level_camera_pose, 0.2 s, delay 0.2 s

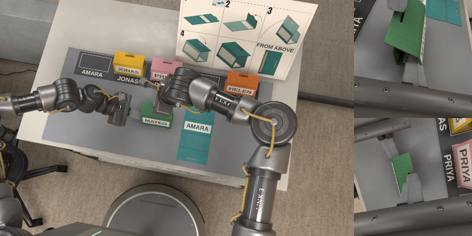R -82 1006 285, -33 94 7, 19 0 98, 0. L -138 1078 257, 76 63 -14, -19 0 -98, 0. Base. Camera 1879, -1 97 23, 100 1 0
R479751321467594507519500598000 L465770314576563486481500402000 B500500500

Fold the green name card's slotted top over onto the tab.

R480755323 L465771314577564496489507401000
